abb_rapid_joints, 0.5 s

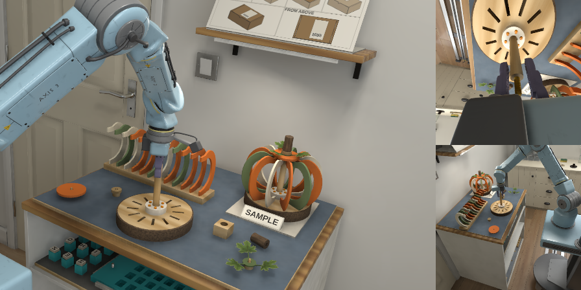R joints 39 42 40 103 -51 57 -116, 561 -108 161, 0 0 -100, 87 49 0, 26. Torso joints 592. Base. Camera -264 -664 610, 85 41 -34, 47 -87 12
MoveAbsJ [39.4,42.3,40.3,102.6,-50.9,56.7,-115.9], vmax, fine, tool0;
g_MoveTo 25.7;
Set_torso [592.0];
Set_base [0.0,0.0,0.0];

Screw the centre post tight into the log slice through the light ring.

MoveAbsJ [42.5,45.4,46.1,100.9,-57.1,60.9,-150.5], vmax, fine, tool0;
g_MoveTo 11.7;
Set_base [0.0,0.2,0.0];
